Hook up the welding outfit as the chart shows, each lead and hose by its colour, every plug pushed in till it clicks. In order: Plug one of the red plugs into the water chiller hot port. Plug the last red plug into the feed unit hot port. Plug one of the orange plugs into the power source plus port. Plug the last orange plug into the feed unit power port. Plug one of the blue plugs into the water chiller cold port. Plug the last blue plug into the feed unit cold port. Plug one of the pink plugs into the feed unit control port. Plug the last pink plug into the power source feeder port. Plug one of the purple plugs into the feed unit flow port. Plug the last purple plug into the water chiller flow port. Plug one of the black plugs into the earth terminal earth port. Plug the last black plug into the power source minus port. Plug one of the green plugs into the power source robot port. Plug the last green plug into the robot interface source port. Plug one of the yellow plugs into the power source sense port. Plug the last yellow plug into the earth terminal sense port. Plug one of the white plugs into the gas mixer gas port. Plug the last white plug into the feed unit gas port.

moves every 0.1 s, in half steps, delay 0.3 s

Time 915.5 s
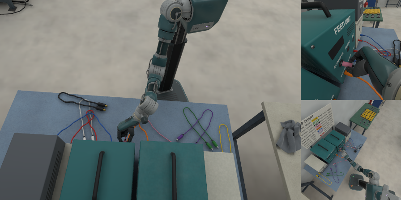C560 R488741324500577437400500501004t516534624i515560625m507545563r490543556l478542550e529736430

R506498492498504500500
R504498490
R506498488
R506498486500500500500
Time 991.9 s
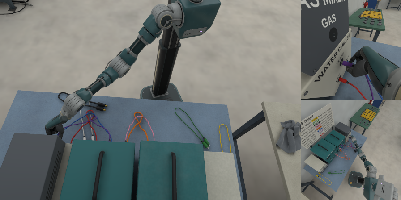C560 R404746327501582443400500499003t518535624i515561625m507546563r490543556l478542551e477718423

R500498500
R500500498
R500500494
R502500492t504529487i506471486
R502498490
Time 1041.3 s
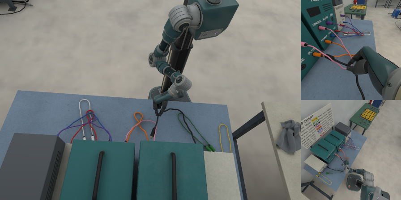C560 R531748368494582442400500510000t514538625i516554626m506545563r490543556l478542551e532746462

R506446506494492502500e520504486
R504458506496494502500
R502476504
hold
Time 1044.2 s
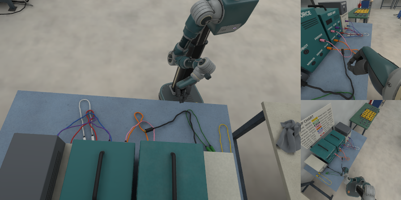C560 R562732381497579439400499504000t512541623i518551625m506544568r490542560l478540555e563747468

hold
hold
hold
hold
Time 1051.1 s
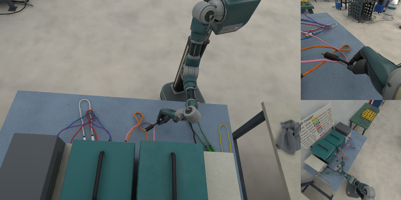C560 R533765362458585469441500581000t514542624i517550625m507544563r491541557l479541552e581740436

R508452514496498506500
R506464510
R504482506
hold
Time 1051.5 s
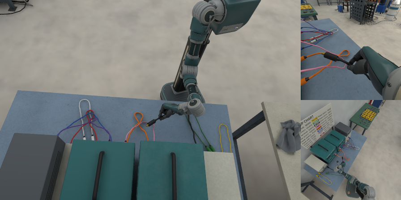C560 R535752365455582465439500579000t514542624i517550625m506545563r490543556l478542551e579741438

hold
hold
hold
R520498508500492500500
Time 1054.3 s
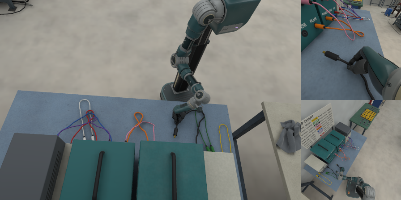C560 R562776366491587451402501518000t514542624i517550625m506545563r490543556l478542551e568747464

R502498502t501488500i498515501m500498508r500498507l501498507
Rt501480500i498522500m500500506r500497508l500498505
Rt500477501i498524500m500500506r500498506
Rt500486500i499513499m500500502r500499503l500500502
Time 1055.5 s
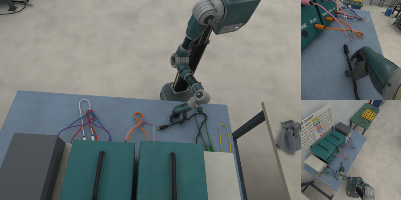C560 R562774366491587451402501518023t515521624i515574625m507543574r490540566l478539559e568747464

R498462484490500502500t500501500e492496484
R500466482490500502500t500507499i501493499m500500499r500500498l501500499
R500476486492500502500t500501500i500499500m499500500r500500499l501500500
Rt500507499i501493499m500500499r500500499l501500499
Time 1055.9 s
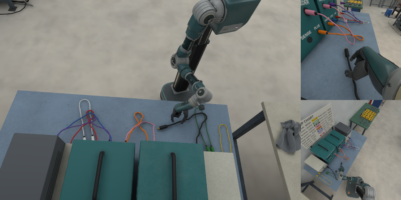C560 R561766364491585448402500518022t515521624i515573625m507543574r490540566l478539559e568746461

Rt500497501i500502501m500500501r500500501l500500501
hold
Ri499504501
B502502500
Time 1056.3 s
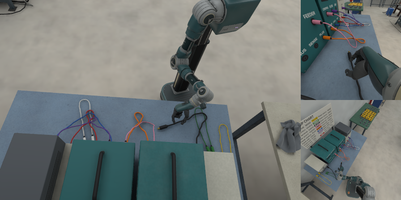C560 R561762362490583445402500518016t515525624i515569625m506543574r490540565l479539559e567746460

B508510500
B517523500
B525535499
R510498498 B531543499
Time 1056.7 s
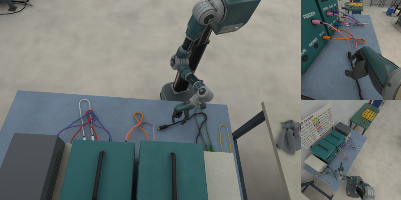C560 R561762361490583444402500518021t515522625i515572626m506543575r490540566l479539560e569746459

B535548499
B537550500
B535548499
B531542499
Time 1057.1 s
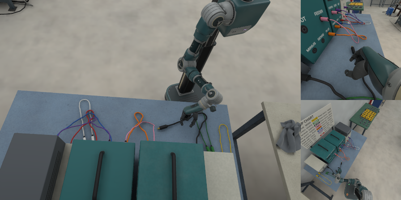C560 R580762356490582444402500518021t515522625i515572626m506543575r490540566l479539560e589746453

B525534499
B518524500
B509513500
hold
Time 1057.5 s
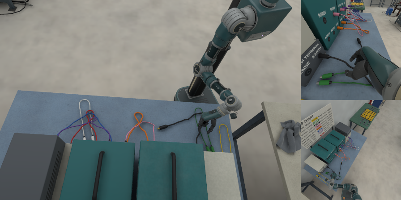C560 R602762348489583445402500519021t515522625i515572626m506543575r490540566l479539560e610746446

hold
hold
hold
hold
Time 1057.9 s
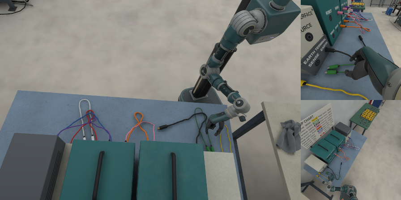C560 R608762346490583445402500519021t515522625i515572626m506543575r490540566l479539560e614746445

hold
hold
hold
R476496508500510500500
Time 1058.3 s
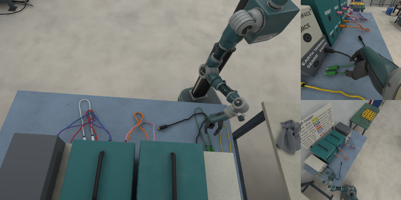C560 R607762346490583445402500519021t515522625i515572626m506543575r490540566l479539560e614746444

R452492516500520500500
R430488521500528500500
R418486523500532500500
R412484523500534500500e480492486
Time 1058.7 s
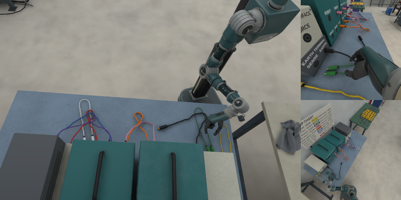C560 R606762347488583445402500521021t515522625i515572626m506543575r490540566l479539560e614746444

R416484519500534500500e484492480
R424484513500536500500e512496468
R434484507502536500500e538498456
R444484502502536500500e540494448
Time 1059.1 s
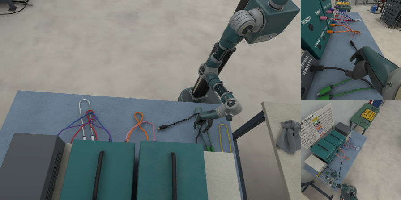C560 R586759352475583450411500545021t515522625i515572626m506543575r490540566l479539560e611745442

R450486500500536500500e522488444
R454486506500536500500e516486448
R458484514500536500500e520486452
R472484528500536500500e518488464
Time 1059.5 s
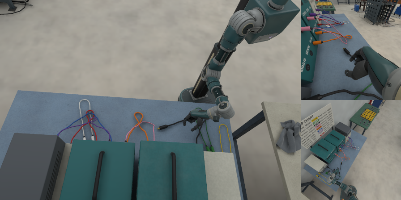C560 R572756353464583458425500566021t515522625i515572626m506543575r490540566l479539560e618743432

R482486538500536500500
R484488544502534500500
R484492542502532500500
R476510532500526500500
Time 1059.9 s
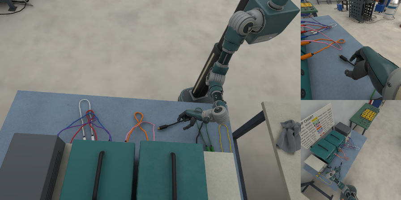C560 R564754357454583469445501584021t515522625i515572626m506543575r490540566l479539560e621741425

R470528518500520500500
R468542504500512500500e508492484
R472544496e512492482
R484530496e506496490
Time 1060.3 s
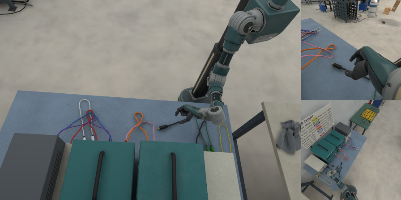C560 R559754364449584480464500593021t515522625i515572626m506543575r490540566l479539560e620740423

hold
hold
hold
R496510500
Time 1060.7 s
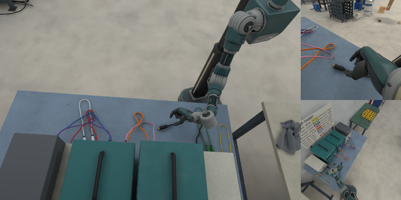C560 R554762364449584482467500594021t515522625i515572626m506543575r490540566l479539560e622739421

R488520496
R482530494
R480534494
R480534496
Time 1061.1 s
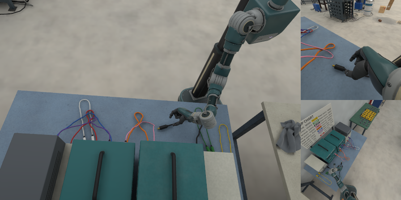C560 R553763363448584482467500594021t515522625i515572626m506543575r490540566l479539560e622739421

R482532496
R486526496
R488520498
R490514498
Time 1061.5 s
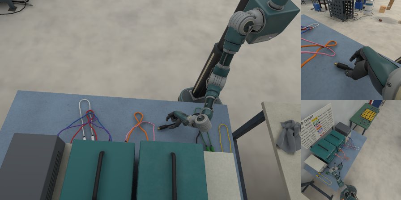C560 R548771362448584482467500594021t515522625i515572626m506543575r490540566l479539560e619738419

R494512500
hold
R500500502
hold
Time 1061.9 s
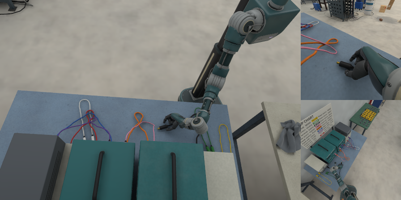C560 R545775361448584482467500594021t515522625i515572626m506543575r490540566l479539560e618737418

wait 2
R500500502
R500502502
R500502502
hold
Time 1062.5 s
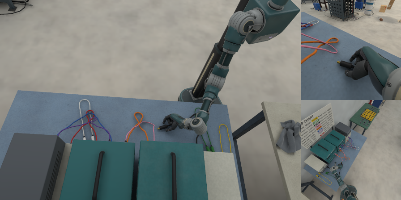C560 R545776360448584482467500594021t515522625i515572626m506543575r490540566l479539560e618737418

hold
Rt500505500i500496500
Rt500507500i500494500
Rt500507500i500494500
Rt500506500i500494500
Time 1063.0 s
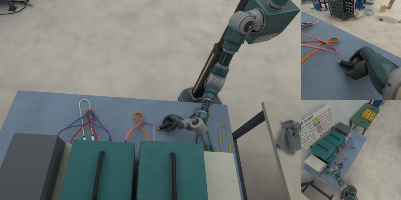C560 R545777360448584482467500594019t515523625i515571626m506543575r490540566l479539560e617737418

Rt499505500i500494500
Rt500505500i501493500
Rt500507498i501492498m500500499
Rt502520492i503480492m500500497r500500497l500500498
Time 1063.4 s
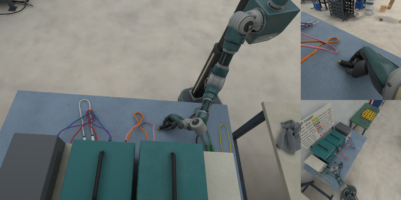C560 R545777360448584482467500594009t515530625i515564626m506543575r490540566l479539560e617737418

Rt504532485i506469485
Rt504535483i506468483m500500497r500500497l501500497
Rt504535484i506467484m500500497r500500497
Rm500500497r500500497l501501498
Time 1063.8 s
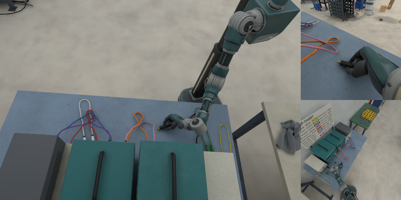C560 R545777360448584482467500594007t515531624i515562625m506543573r490540565l479540558e617737418

Rm500500497r500500497l500500498
Ri506466483m500500497r500500497l500500498
hold
Rt505534484m500500497r500501497l500501498
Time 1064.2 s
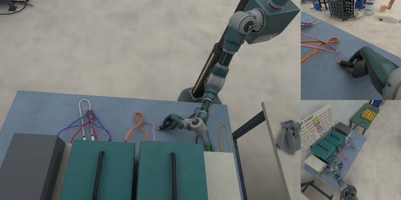C560 R545777360448584482467500594006t515532624i517562626m507544569r490540561l479540555e617737418

hold
R502496502i507467483m500500497l500501498
R502488502m500501498r499501499
R502474504
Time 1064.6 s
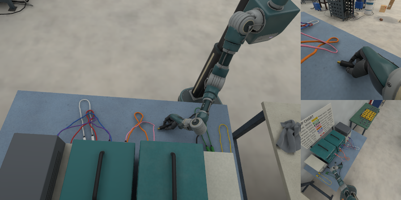C560 R545777360448584482467500594006t515532624i515562626m507544566r491540558l479540553e617737418

R502456510
R502440518500498500500r500502499l500501499
R502426524500496500500e514506506
R504416528500492500500e516506506
